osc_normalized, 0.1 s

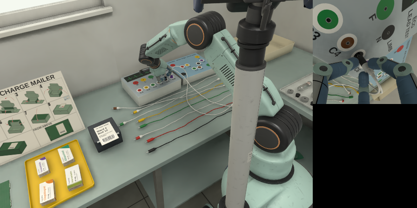R 621 -7 109, 29 -53 -80, 44 -67 60, 18, tips 0 -20 147, 14 6 145, -14 6 145. Base. Camera -253 528 785, 67 -36 -65, -52 -85 -6

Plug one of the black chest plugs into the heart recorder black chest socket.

[0.001, -0.008, 0.015, 0.130, 0.079, -0.014, 0.72, 0.000, 0.000, 0.000, 0.000, 0.000, 0.000, -0.008, 0.008, 0.000, 0.000, 0.000, 0.000]
